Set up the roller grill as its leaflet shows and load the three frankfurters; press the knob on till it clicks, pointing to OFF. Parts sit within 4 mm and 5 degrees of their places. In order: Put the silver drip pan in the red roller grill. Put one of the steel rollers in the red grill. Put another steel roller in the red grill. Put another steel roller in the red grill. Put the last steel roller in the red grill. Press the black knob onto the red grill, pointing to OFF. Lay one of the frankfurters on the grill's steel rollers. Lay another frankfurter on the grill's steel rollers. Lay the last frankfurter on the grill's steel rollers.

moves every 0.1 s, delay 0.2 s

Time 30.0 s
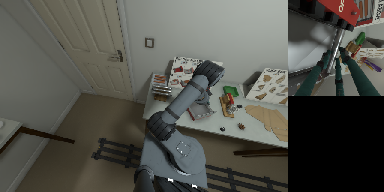C557 R629681349565574517514466593037e563572321

R499500500500500500514
R499500500500500500507
hold
hold
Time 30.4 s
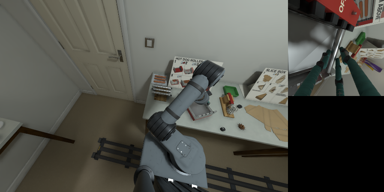C557 R629681349565574517514466593044e563572321

hold
hold
hold
hold
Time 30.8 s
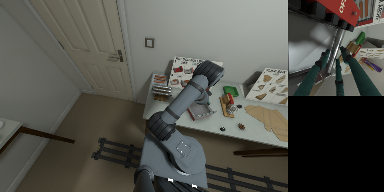C557 R629681349565574517514466593044e563572321

R494493498
R487486497
R479482497500497501500
R471483500499494501500
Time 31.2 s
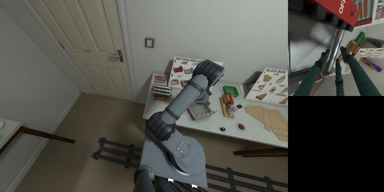C557 R626678348565574517513466593044e560569320

R460488507498489501500e471485487
R450493514497484502506
R445497517497481502500
R444501518497479502500
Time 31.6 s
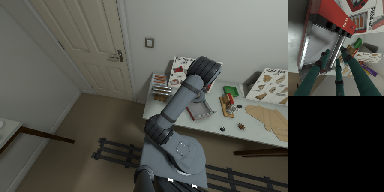C557 R610672351560576526499468595045e549562314

R445504518498479503496
R445506518498479503500
R445507519497479503500
R444508520497478503500
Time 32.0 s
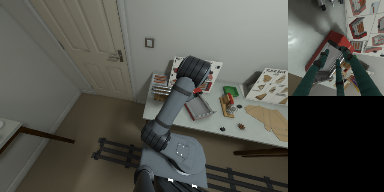C557 R586673359547579540470471591046e539560312

R445509520498478503500
R445511519498479503500
R446513520497479503500
R449514521497480503500
